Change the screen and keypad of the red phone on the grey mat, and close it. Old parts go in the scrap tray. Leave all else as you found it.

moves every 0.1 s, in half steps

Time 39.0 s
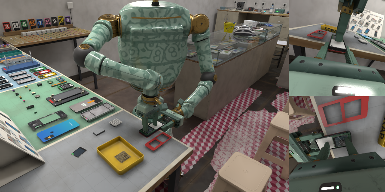C528 R508637438500600499432499427049e441566460 L515642444431498428428499569050e595622539

R501506504
R501502501
R501502501
hold
R503500503
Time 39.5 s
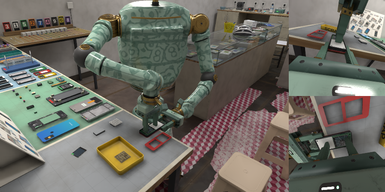C528 R508638438500600499432499427049e441566460 L515642444431499428428499569050e596622539

R504500504
R504500504
hold
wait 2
R497496500
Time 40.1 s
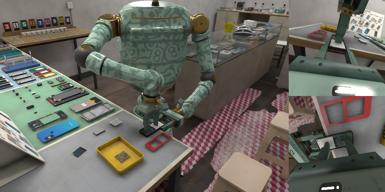C528 R509638439500600499432499427049e442566460 L515642444431498428428499569050e596622539

R493490496
R490490490
R489496489
R491498492
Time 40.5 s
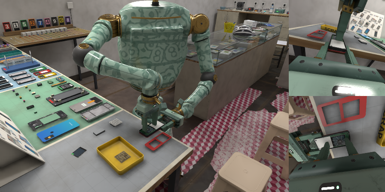C528 R507637437501600499432500427049e440565460 L515642444431498428428499569050e595622539

R496498496
R497498497
hold
R500500500
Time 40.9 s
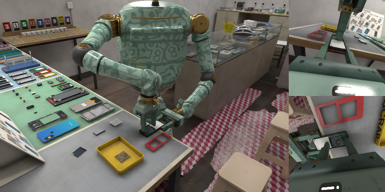C528 R506636436501600499432500427049e440565460 L515642444431498428428499569050e595622539

hold
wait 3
R500504500
R500508500
R500510500
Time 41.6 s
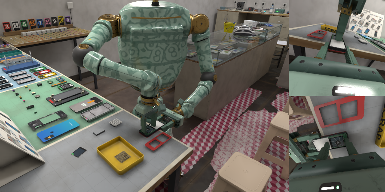C528 R506638436501600499432500427049e440566460 L515642444431498428428499569050e595622539

R500508500
R501506501
hold
R500506500
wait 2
R500506500499500501494
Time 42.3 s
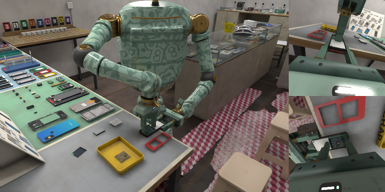C528 R506638436501600499432500427049e440566460 L515642444431498428428499569050e595622539

hold
R500506500
hold
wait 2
R500494500
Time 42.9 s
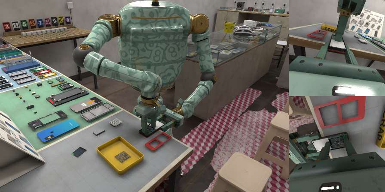C528 R507638436500600499432500427045e441566460 L515642444431498428428499569050e595622539

R500480500
R497464497
R487456490
R464466468500502500500
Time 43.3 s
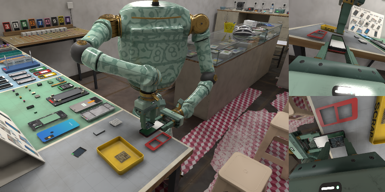C528 R504631434500600499432499427045e439562460 L515642444431498428428499569050e595622539

R440482447
R424492435501502501500
R420498430501502501500
R420500427500502500500
